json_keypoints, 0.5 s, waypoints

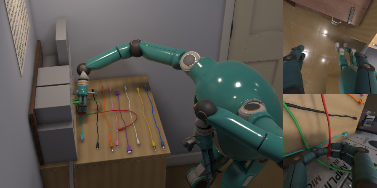R 608 -408 42, 32 63 -70, 8 72 69, 3, tips 0 -12 130, 12 9 130, -12 8 131. L 366 311 262, 0 0 -100, 0 -100 0, 126, tips 0 75 145, 12 -74 147, -12 -74 147. Base. Camera 980 1171 1305, -33 -74 -58, -91 42 -1
{"right": {"points": [569.6, -484.1, 126.1, 607.4, -416.6, 33.6, 609.3, -399.8, 49.6], "thumb": [0.0, -12.0, 129.6], "index": [11.5, 9.1, 130.4], "middle": [-11.5, 7.7, 131.5]}, "left": {"points": [365.4, 311.5, 381.5, 365.8, 238.2, 261.7, 365.4, 384.3, 261.4], "thumb": [0.0, 75.1, 145.4], "index": [11.5, -74.0, 146.6], "middle": [-11.5, -74.0, 146.6]}, "base": [0.0, 0.0, 0.000]}

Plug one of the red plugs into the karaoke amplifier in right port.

{"right": {"points": [581.4, -487.3, 125.9, 619.3, -418.6, 34.5, 621.0, -404.2, 48.2], "thumb": [0.0, 11.7, 110.2], "index": [11.5, -10.8, 117.2], "middle": [-11.5, -14.3, 116.0]}, "left": {"points": [366.2, 310.7, 382.0, 366.3, 237.7, 262.0, 366.1, 383.8, 262.0]}, "base": [-0.4, -0.2, 0.000]}
